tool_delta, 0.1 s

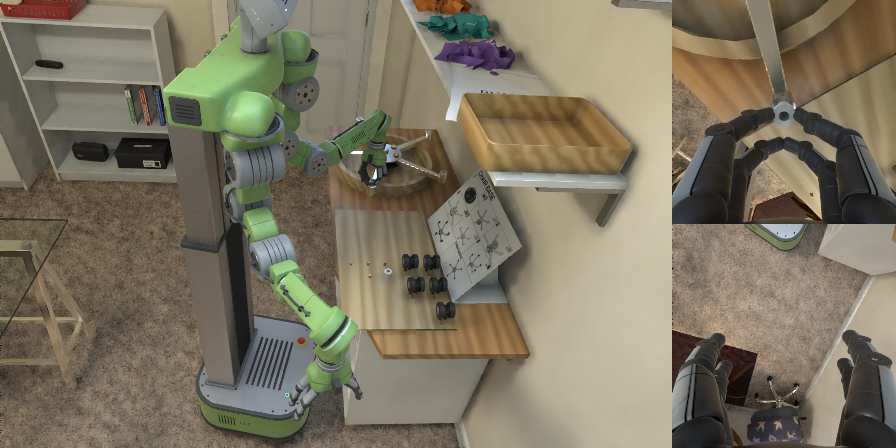R 48 1003 556, 0 100 0, 93 0 37, 126, tips 18 -74 147, 18 74 147, -18 74 147, -18 -74 147. L 212 1077 1512, 0 100 -7, 87 -3 -50, 18, tips 19 17 146, 18 -17 146, -18 -5 142, -18 5 142. Base. Camera 1978, 5 65 76, 100 -7 0

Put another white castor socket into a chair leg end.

R500501500 L499503501511503499485t500480492i500528487m500515493r500485493 B500500500
